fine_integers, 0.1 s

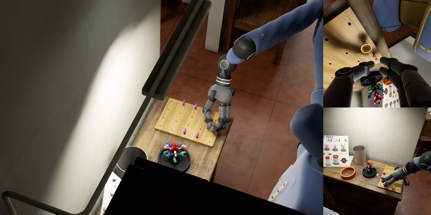R 493 -160 50, -12 58 -81, -87 33 36, 12, tips 0 -18 177, 15 16 178, -15 16 178. Camera 110 1013 1655, 30 -56 -78, -87 -49 2
49349,-15978,5040,-14776,23789,8562,1164,0,-1780,17667,1517,1632,17792,-1517,1638,17806

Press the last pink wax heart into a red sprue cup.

49356,-15976,3816,-14766,23793,8548,1235,0,-1812,17663,1517,1684,17792,-1517,1689,17805
